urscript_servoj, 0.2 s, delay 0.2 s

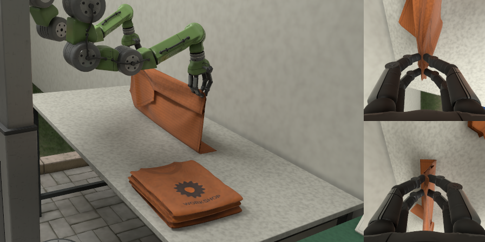R joints 6 -2 71 45 138 123 -42, 602 -251 279, 25 -2 -97, -96 10 -25, 1, tips 18 -4 147, 18 13 147, -18 10 147, -18 -7 147. L joints 17 30 33 51 49 -123 21, 668 352 279, 26 -3 -97, -96 10 -26, 2, tips 19 4 147, 18 -15 147, -18 -12 147, -18 6 147. Torso joints 843. Base. Camera -613 -1524 775, 62 71 -34, 77 -64 8
servoj([0.1051, -0.0403, 1.2360, 0.7912, 2.4032, 2.1415, -0.7416]) # right
rq_move(254) # right
set_thumb([0.018, -0.004, 0.147]) # right
set_index([0.018, 0.013, 0.147]) # right
set_middle([-0.018, 0.010, 0.147]) # right
set_ring([-0.018, -0.007, 0.147]) # right
servoj([0.3000, 0.5211, 0.5706, 0.8835, 0.8502, -2.1501, 0.3684]) # left
rq_move(250) # left
set_thumb([0.019, 0.004, 0.147]) # left
set_index([0.018, -0.015, 0.147]) # left
set_middle([-0.018, -0.012, 0.147]) # left
set_ring([-0.018, 0.006, 0.147]) # left
set_torso([0.843])
set_base([0.000, 0.000, 0.0000])

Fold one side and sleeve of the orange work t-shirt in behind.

servoj([0.1043, -0.0436, 1.2359, 0.7946, 2.4038, 2.1396, -0.7395]) # right
rq_move(255) # right
set_thumb([0.018, 0.024, 0.129]) # right
set_index([0.018, -0.027, 0.122]) # right
set_middle([-0.018, -0.029, 0.122]) # right
set_ring([-0.018, 0.031, 0.121]) # right
servoj([0.3008, 0.5160, 0.5711, 0.8881, 0.8492, -2.1477, 0.3664]) # left
rq_move(255) # left
set_thumb([0.019, -0.022, 0.130]) # left
set_index([0.018, 0.024, 0.124]) # left
set_middle([-0.018, 0.026, 0.122]) # left
set_ring([-0.018, -0.031, 0.121]) # left
